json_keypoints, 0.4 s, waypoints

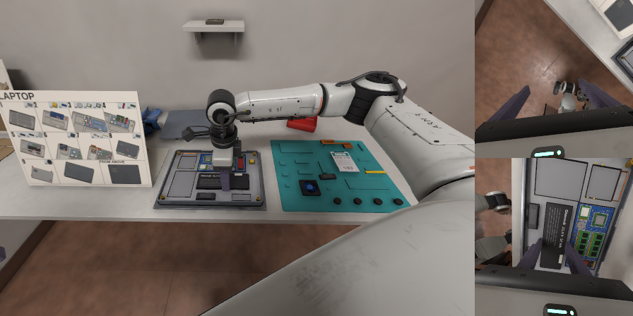R 446 -129 833, 0 0 -100, 90 -43 0, 58. L 320 340 997, 0 0 -100, 42 -91 0, 128. Base. Head -24 47. Camera 143 -32 1274, 62 -28 -73, -41 -91 0
{"right": {"points": [446.3, -129.8, 953.1, 411.4, -112.8, 833.2, 481.6, -145.8, 833.1]}, "left": {"points": [319.9, 339.7, 1116.7, 350.8, 272.7, 996.5, 288.8, 407.1, 996.8]}, "base": [0.0, 0.0, 0.000], "head": [-0.420, 0.819]}

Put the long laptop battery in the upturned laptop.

{"right": {"points": [446.5, -129.8, 957.1, 410.0, -112.1, 837.2, 482.9, -146.5, 837.1]}, "left": {"points": [319.7, 339.5, 1117.4, 350.7, 272.5, 997.3, 288.7, 406.9, 997.6]}, "base": [-0.1, -0.2, -0.001]}
